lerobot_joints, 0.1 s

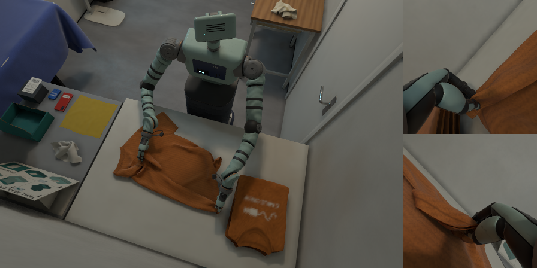R joints 28 32 -22 98 4 -50 63, 627 -231 35, 56 0 -83, 83 -1 56, 0, tips 13 46 100, 17 60 108, 4 56 106. L joints 64 29 -30 43 42 -46 34, 761 255 35, 25 0 -97, -97 0 -25, 0, tips 11 -30 105, 18 -42 105, 4 -44 106. Torso joints 219. Base. Camera 950 214 1315, -40 -12 -91, -31 95 1
{"right_j1.pos": 28.2, "right_j2.pos": 32.3, "right_j3.pos": -22.3, "right_j4.pos": 97.6, "right_j5.pos": 3.7, "right_j6.pos": -50.5, "right_j7.pos": 62.5, "right_grip.pos": 0, "right_thumb_x.pos": 13.2, "right_thumb_y.pos": 46.4, "right_thumb_z.pos": 99.8, "right_index_x.pos": 17.0, "right_index_y.pos": 60.1, "right_index_z.pos": 108.5, "right_middle_x.pos": 3.8, "right_middle_y.pos": 55.6, "right_middle_z.pos": 105.7, "left_j1.pos": 64.3, "left_j2.pos": 29.1, "left_j3.pos": -30.0, "left_j4.pos": 43.4, "left_j5.pos": 42.2, "left_j6.pos": -46.1, "left_j7.pos": 34.1, "left_grip.pos": 0, "left_thumb_x.pos": 11.4, "left_thumb_y.pos": -30.3, "left_thumb_z.pos": 105.2, "left_index_x.pos": 18.4, "left_index_y.pos": -41.8, "left_index_z.pos": 105.4, "left_middle_x.pos": 4.2, "left_middle_y.pos": -44.2, "left_middle_z.pos": 106.3, "t1.pos": 218.5, "forward.pos": 0.0, "left.pos": 0.0, "turn_left.pos": 0.0}

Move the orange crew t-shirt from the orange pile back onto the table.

{"right_j1.pos": 28.2, "right_j2.pos": 32.3, "right_j3.pos": -22.3, "right_j4.pos": 97.6, "right_j5.pos": 3.7, "right_j6.pos": -50.5, "right_j7.pos": 62.5, "right_grip.pos": 1, "right_thumb_x.pos": 14.2, "right_thumb_y.pos": 49.7, "right_thumb_z.pos": 97.9, "right_index_x.pos": 17.0, "right_index_y.pos": 64.1, "right_index_z.pos": 108.5, "right_middle_x.pos": 3.8, "right_middle_y.pos": 61.2, "right_middle_z.pos": 106.3, "left_j1.pos": 64.3, "left_j2.pos": 29.1, "left_j3.pos": -30.0, "left_j4.pos": 43.5, "left_j5.pos": 42.2, "left_j6.pos": -46.1, "left_j7.pos": 34.1, "left_grip.pos": 0, "left_thumb_x.pos": 19.2, "left_thumb_y.pos": -74.3, "left_thumb_z.pos": 76.5, "left_index_x.pos": 13.3, "left_index_y.pos": -12.1, "left_index_z.pos": 86.5, "left_middle_x.pos": 4.2, "left_middle_y.pos": -27.4, "left_middle_z.pos": 95.8, "t1.pos": 218.5, "forward.pos": 0.3, "left.pos": 0.0, "turn_left.pos": 0.0}
